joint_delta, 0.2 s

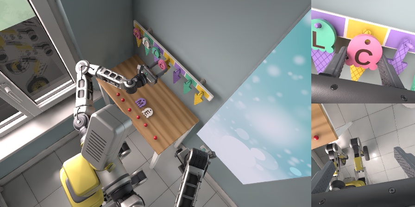R joints -11 141 46 94 145 -105 39, 330 -233 287, 0 0 -100, 0 -100 0, 110. L joints 114 64 -93 126 23 -70 81, 538 263 278, 99 12 -1, 12 -99 0, 57. Torso joints 158. Base. Camera 98 -226 1178, 29 32 -90, 84 -54 8

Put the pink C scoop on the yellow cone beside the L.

L496495500488498508498490 B500500500
